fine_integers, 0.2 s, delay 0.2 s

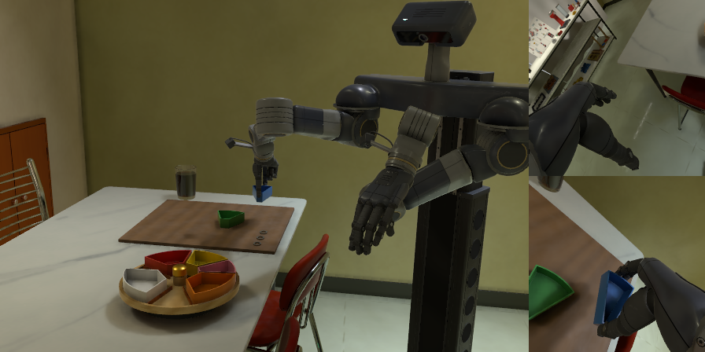R 120 -550 129, 0 0 -100, -77 -63 1, 83, tips 15 -1 125, 24 97 125, 6 97 125, -10 43 55, -22 41 51. L 493 144 243, 0 0 -100, -100 -1 0, 96, tips 15 12 123, 21 -106 124, 4 -106 125, -12 -107 122, -28 -104 102. Base. Camera 1372 729 627, -68 -69 -25, -71 70 1
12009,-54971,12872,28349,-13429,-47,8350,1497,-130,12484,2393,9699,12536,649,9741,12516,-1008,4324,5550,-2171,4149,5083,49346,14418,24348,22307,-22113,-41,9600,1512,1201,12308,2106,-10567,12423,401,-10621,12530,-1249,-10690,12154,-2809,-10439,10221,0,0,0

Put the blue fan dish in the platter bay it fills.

21289,-52009,12825,29704,-10201,-53,6852,1583,1353,12596,2349,8875,12643,635,8952,12522,-1023,4357,5524,-2127,4147,5085,49320,14424,24316,22306,-22119,-27,9600,1512,1201,12308,2106,-10566,12423,401,-10620,12530,-1249,-10691,12154,-2809,-10438,10221,13,3,-2
